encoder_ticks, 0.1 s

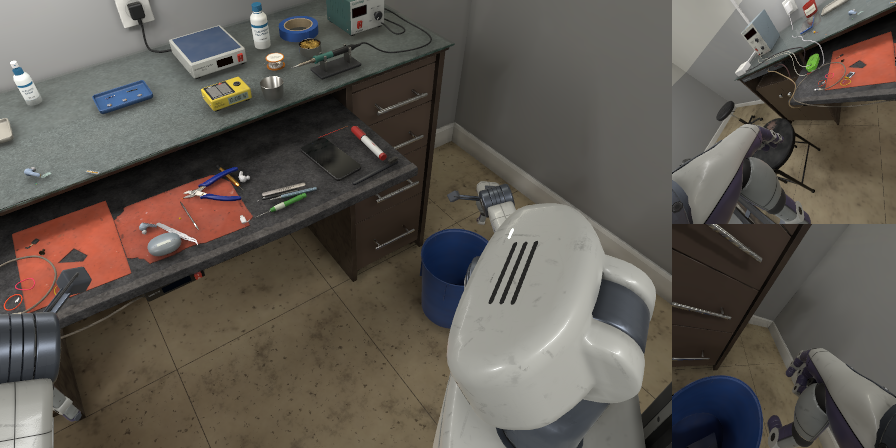R joints -23 29 71 71 14 -45 23, 87 -853 481, 1 -20 -98, 7 -98 20, 40, tips 15 9 115, 15 84 117, 7 44 74, -10 40 66, -21 39 59. L joints 94 23 -66 86 59 -97 55, 635 75 907, 0 0 -100, -100 0 0, 96, tips 15 12 123, 21 -106 124, 4 -106 125, -13 -107 122, -28 -104 102. Torso joints 428. Base. Camera 161 234 1503, 22 -66 -72, -96 -27 -5
1790,2381,2861,2853,2205,1537,2305,40,15,9,115,15,84,117,7,44,74,-10,40,66,-21,39,59,3122,2308,1299,3026,2723,947,2671,96,15,12,123,21,-106,124,4,-106,125,-13,-107,122,-28,-104,102,428,0,0,2048

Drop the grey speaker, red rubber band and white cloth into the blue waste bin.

done
